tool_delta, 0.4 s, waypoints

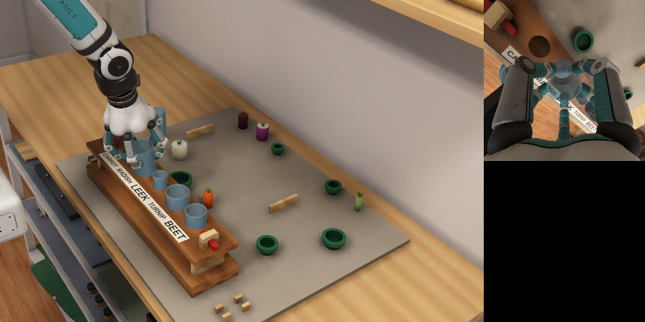R -188 726 1050, 15 97 20, 56 8 -82, 50, tips 0 -34 146, 32 -11 146, 20 26 146, -19 27 146, -32 -11 147. Base. Camera 1729, 2 58 82, 100 -4 0

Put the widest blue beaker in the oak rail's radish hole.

R495502527500500500485t500509497i490503497m494492497r507491496l512504496 B500500500
